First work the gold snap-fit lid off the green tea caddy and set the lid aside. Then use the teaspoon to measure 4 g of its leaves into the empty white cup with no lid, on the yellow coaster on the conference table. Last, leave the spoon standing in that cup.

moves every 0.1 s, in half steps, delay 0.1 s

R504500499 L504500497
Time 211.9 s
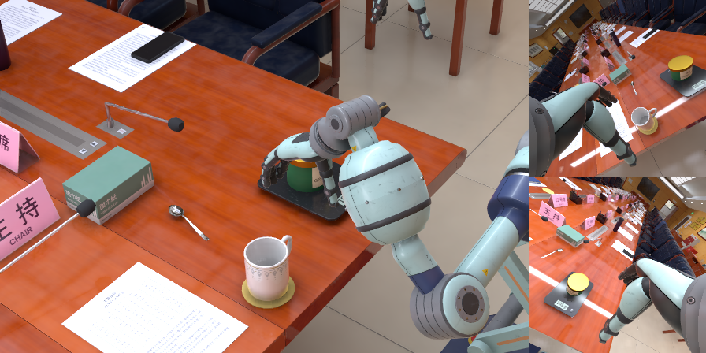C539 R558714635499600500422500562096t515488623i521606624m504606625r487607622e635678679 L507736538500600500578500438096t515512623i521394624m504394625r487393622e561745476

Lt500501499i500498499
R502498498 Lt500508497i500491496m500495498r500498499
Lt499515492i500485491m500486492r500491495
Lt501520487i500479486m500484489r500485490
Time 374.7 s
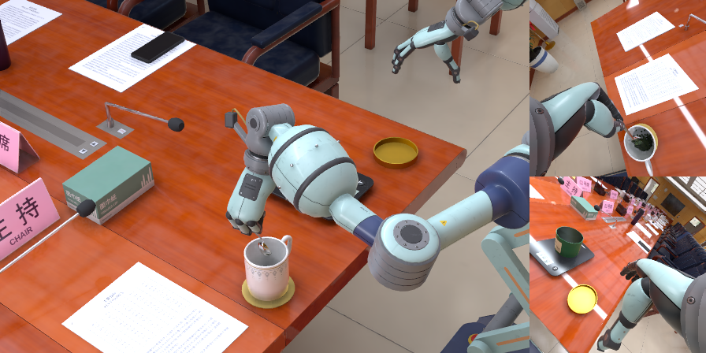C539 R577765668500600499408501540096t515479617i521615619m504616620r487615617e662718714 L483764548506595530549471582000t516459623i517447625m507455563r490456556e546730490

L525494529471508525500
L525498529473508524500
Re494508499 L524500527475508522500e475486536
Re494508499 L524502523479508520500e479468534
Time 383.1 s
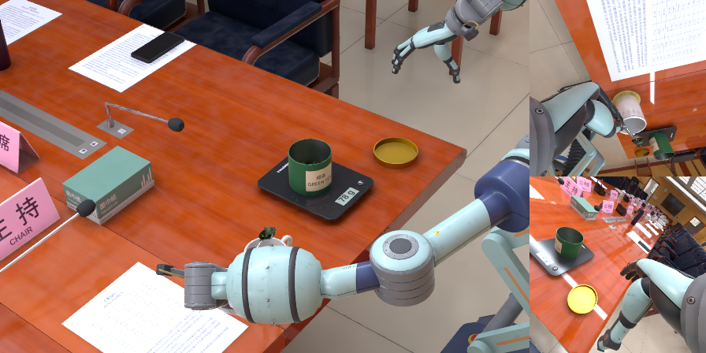C539 R577765668500600499408501540096t515479617i521615619m504616620r487615617e662718714 L479782537533515593490402519000t516459623i517447625m507455563r490456556e546739490

L496470486472504516500
L499468506469508519500
L500466514467508519500
L502468516466508517500
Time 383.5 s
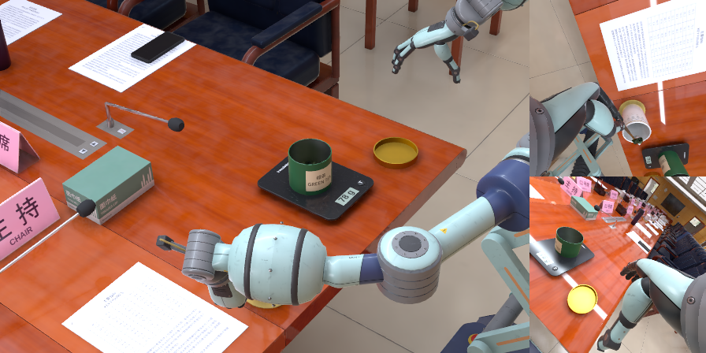C539 R577765668500600499408501540096t515479617i521615619m504616620r487615617e662718714 L477777533532540586504409541000t516459623i517448625m507455563r490456556e547735488

L505470519466508517500
L506472523469510519500
L508472525469510519500
L510474527467508519500
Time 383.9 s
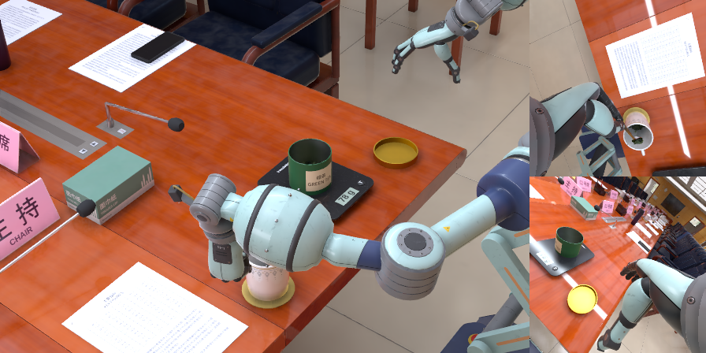C539 R577765668500600499408501540096t515479617i521615619m504616620r487615617e662718714 L477771537530565570520424562000t516459623i517448625m507455563r490456556e548732487

L513476528469508519500e478494528
L515476528471508521500
L516478526471510523500
L518482525471510525500
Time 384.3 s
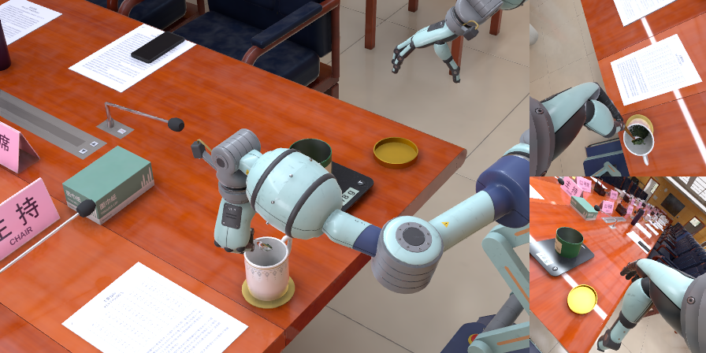C539 R577765668501600499408501540096t515479617i521615619m504616620r487615617e662718715 L479767543521584551535445576000t516459623i517448625m507455563r490456556e547730489

L520482525471508525500
L522484527471508525500
L523486529473510524500
L525490529473510524500
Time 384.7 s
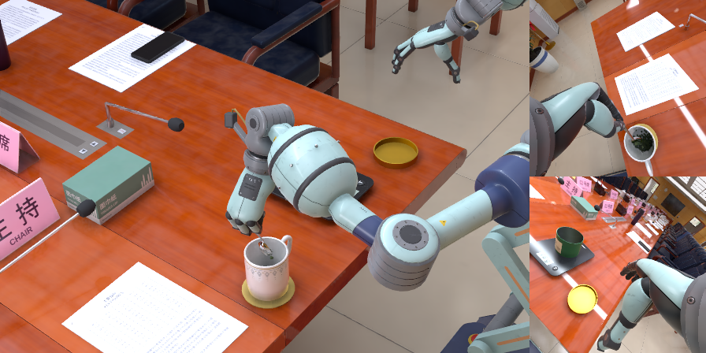C539 R577765668501600499408501540096t515479617i521615619m504616620r487615617e662718715 L483764548506595530549471582000t516459623i517448625m507455563r490456556e545730490

L526494526471508525500
Re493508497 L527498528471508525500e474500539
Re496508499 L524500527475508522500e475484536
L522500523479508520500e479474536
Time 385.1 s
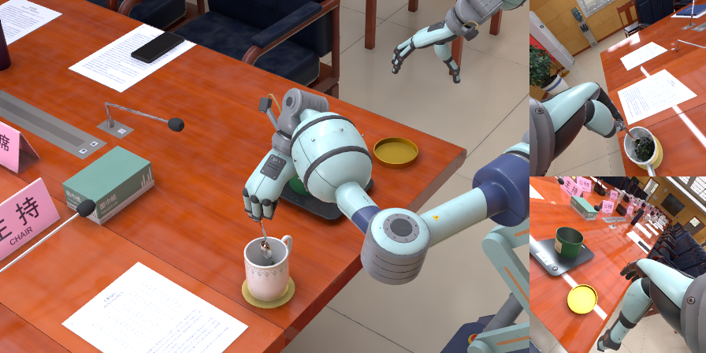C539 R577765668500600499408501540096t515479617i521615619m504616620r487615617e662718714 L487763554489599509557499582000t516459623i517448625m507455563r490456556e543730494

L516500514486504512500e481474533
hold
L494488489507500493500
L482470478517500481500
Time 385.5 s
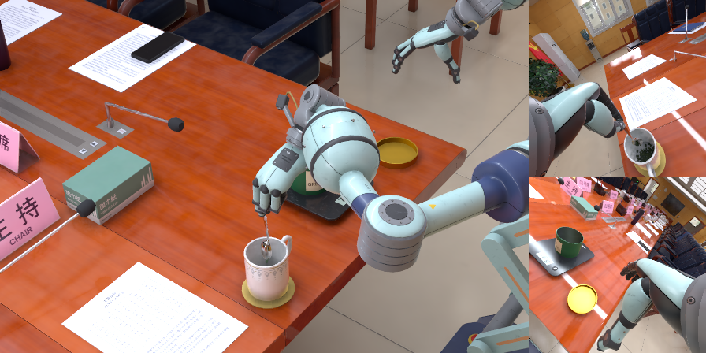C539 R577765668500600499408501540096t515479617i521615619m504616620r487615617e662718714 L489763556482598501559510580000t516459623i517448625m507455563r490456556e541726496

L478462473525502476500
L476460473526502474500
L481470493526500474500
L489484522524498474500
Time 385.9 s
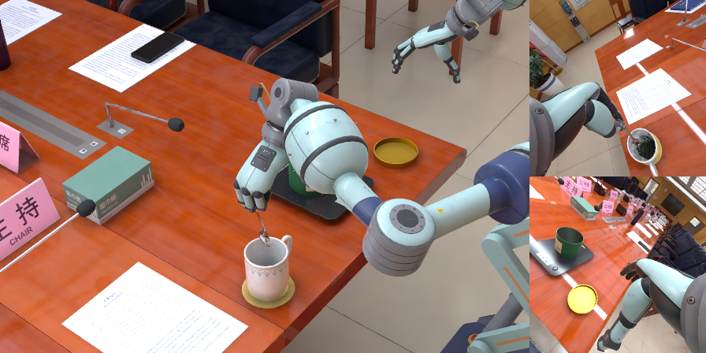C539 R577765668500600499408501540096t515479617i521615619m504616620r487615617e662718714 L484755552501598519559484579000t516459623i517448625m507455563r490456556e544725493

L498496549521496477500
L505506568519496479500
L512510577517494481500
L514512579514494484500e465488572
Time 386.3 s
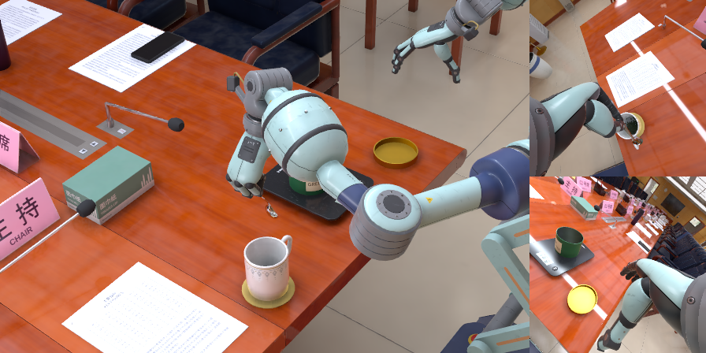C539 R577765668500600499408501540096t515479617i521615619m504616620r487615617e662718714 L484755562516593533553464577000t516459623i517448625m507455563r490456556e540723500

L517512582512496486500
L521508584510496488500
L524508587509494491500
L526508589505494493500
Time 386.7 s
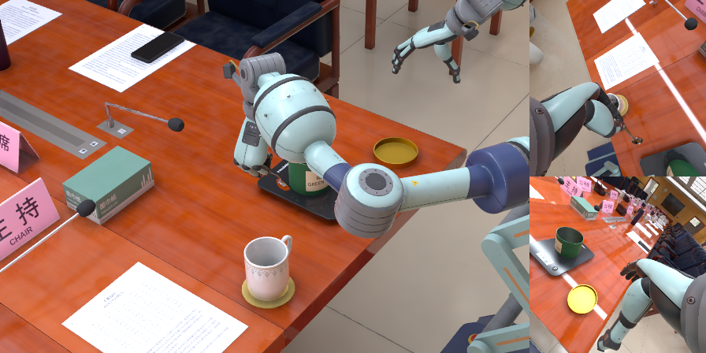C539 R577765668500600499408501540096t515479617i521615619m504616620r487615617e662718714 L488758583525587542544451575000t516459623i517448625m507455563r490456556e534722511

L531506592502494498500
L531504596500494500500
L534502598498494502500e483492600
L536506598496494503500e490480603
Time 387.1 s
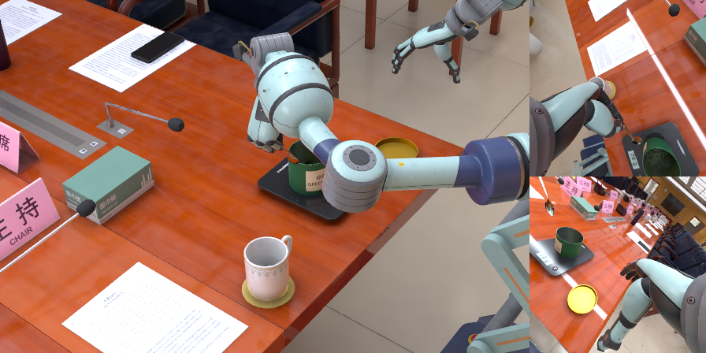C539 R577765668500600499408501540096t515479617i521615619m504616620r487615617e662718714 L495759605525586544539449577000t516459623i517448625m507455563r490456556e530721526

L531522580495494507500e493484596
L523544555489496510500e496504580
L515560534487498510500e497520569
L511566519487500510500e498522555
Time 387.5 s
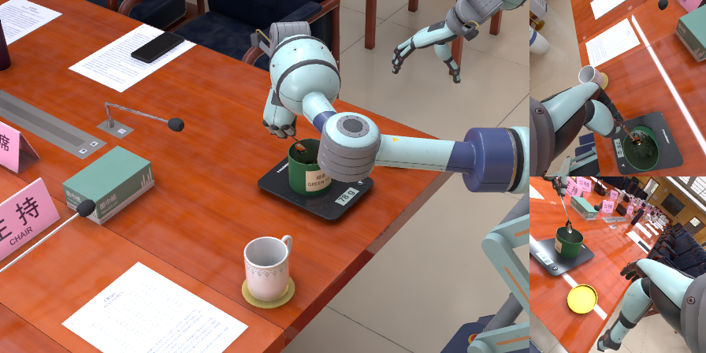C539 R577765668500600499408501540096t515479617i521615619m504616620r487615617e662718714 L500767621519590539539457581000t516459623i517448625m507455563r490456556e528718541

L510558513491500507500e499524547
L512546510495500505500
L509536507502500500500
L507530503509500495500
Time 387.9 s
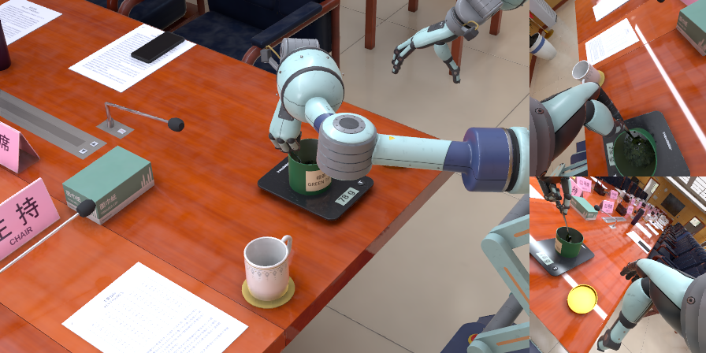C539 R577765668500600499408501540096t515479617i521615619m504616620r487615617e662718714 L502779624514593533541464584000t516459623i517448625m507455563r490456556e528722547

L504524499515500490500
L504520499518500487500
L504514501518500487500
L507510503515500490500
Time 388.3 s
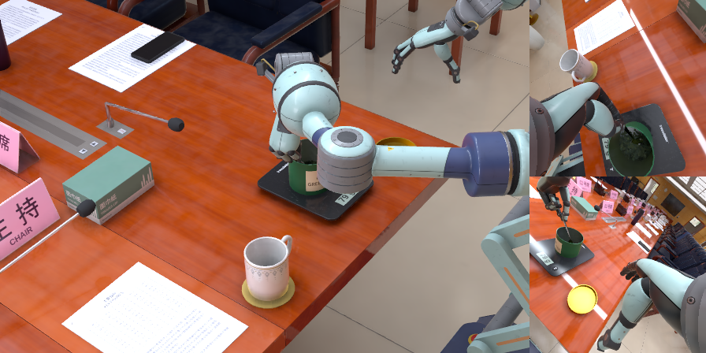C539 R577765668500600499408501540096t515479617i521615619m504616620r487615617e662718714 L502785625522587543537451579000t516459623i517448625m507455563r490456556e528727544

L509508507513500492500
L511508506511500492500
L507504503507500495500
L504500499504500497500
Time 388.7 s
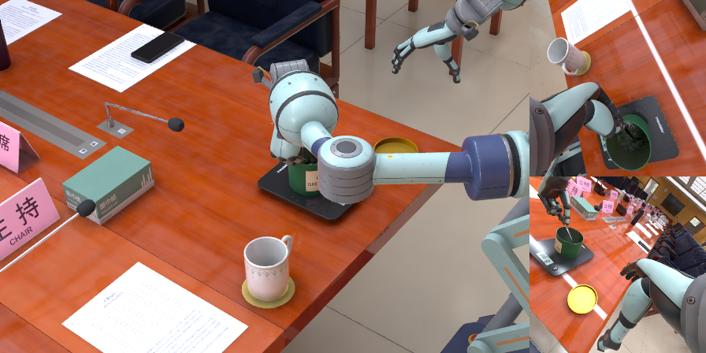C539 R577765668500600499408501540096t515479617i521615619m504616620r487615617e662718714 L504787627527582551534442574000t516459623i517448625m507455563r490456556e528730541

L496500490511500492500
L489500480525500482500
L481502469536500474500
L478504461544500469500
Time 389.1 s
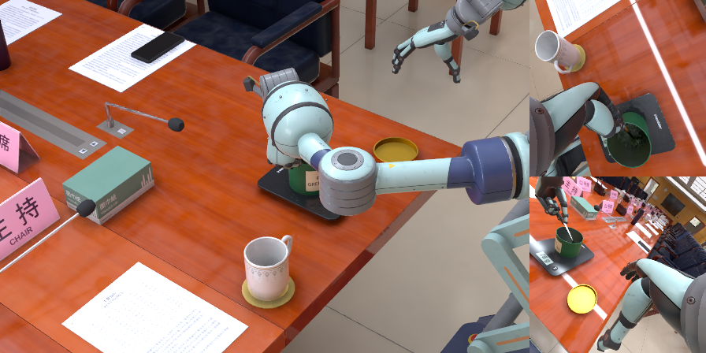C539 R577765668500600499408501540096t515479617i521615619m504616620r487615617e662718714 L503787626533574558529433569000t516459623i517448625m507455563r490456556e528732536

L479506459547500466500
L482510460547500466500
L489508471533500477500
L498504486
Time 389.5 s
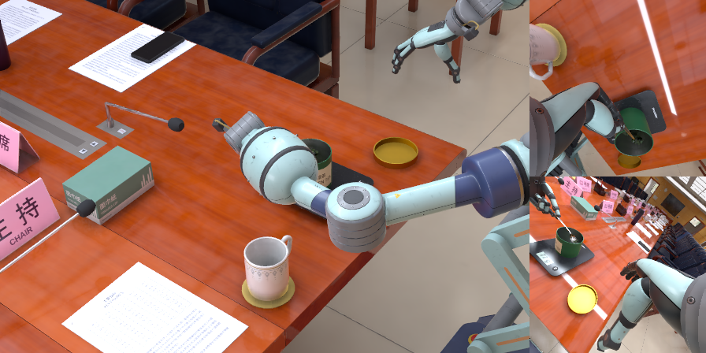C539 R577765668500600499408501540096t515479617i521615619m504616620r487615617e662718714 L498787617548537579507408539000t516459623i517448625m507455563r490456556e530741523

hold
L504498499
hold
hold
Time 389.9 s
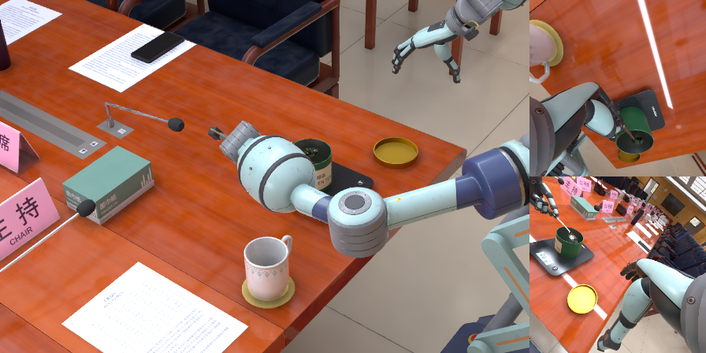C539 R577765668500600499408501540096t515479617i521615619m504616620r487615617e662718714 L498787617549534580506407536000t516459623i517448625m507455563r490456556e531742521

hold
L493492491511506492500
L483486482520512485500
L481484481524514482500
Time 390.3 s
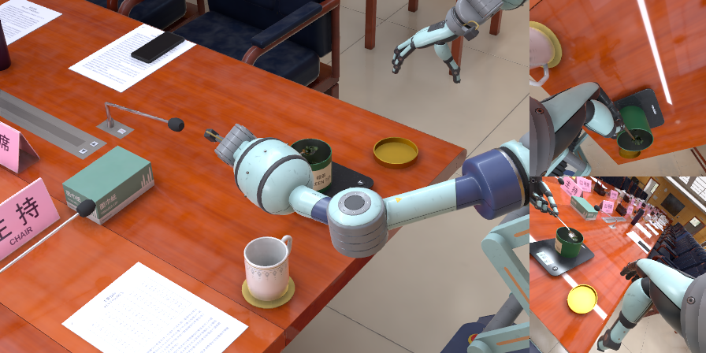C539 R577765668500600499408501540096t515479617i521615619m504616620r487615617e662718714 L496786616553528580503405532000t516459623i517448625m507455563r490456556e531743522

L483482484522512482500
L493488491513508490500
hold
L504498497
